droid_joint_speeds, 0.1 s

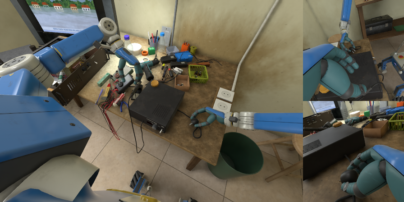R joints 80 37 -127 73 -139 -38 -72, 534 -21 610, -51 63 -59, 81 58 -8, 27, tips 17 25 124, 24 68 126, 6 66 125. L joints 44 67 -37 78 121 -93 -51, 504 313 785, -42 -11 -90, -24 97 -1, 40, tips 15 -19 124, 24 -75 126, 7 -74 126. Torso joints 428. Base. Camera 123 33 1212, 57 26 -78, 41 -91 0

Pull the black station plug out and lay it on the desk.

[0.00, 0.00, 0.00, 0.00, 0.00, 0.00, 0.00, 0.87, 0.000, -0.130, 0.040, 0.010, 0.080, 0.020, 0.000, 0.060, 0.010, 0.00, 0.00, 0.00, 0.00, 0.00, 0.00, 0.00, 0.58, 0.000, 0.000, 0.000, 0.000, 0.000, 0.000, 0.000, 0.000, 0.000, 0.000, 0.000, 0.000, 0.00]
